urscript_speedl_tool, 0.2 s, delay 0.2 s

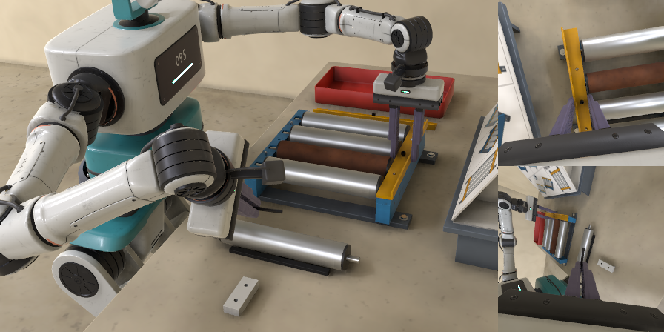R -39 520 760, 22 71 67, -22 71 -67, 5. L 275 672 1144, 0 100 0, -90 0 43, 32. Base. Camera 755, -4 51 86, 100 8 0

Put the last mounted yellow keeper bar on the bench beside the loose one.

speedl(in_tool([0.000, 0.000, 0.000, 0.00, 0.00, 0.00]), a=5) # right
rq_move(254) # right
speedl(in_tool([0.000, 0.000, -0.057, 0.00, 0.00, 0.00]), a=5) # left
rq_move(255) # left
set_base([0.000, 0.000, 0.00])
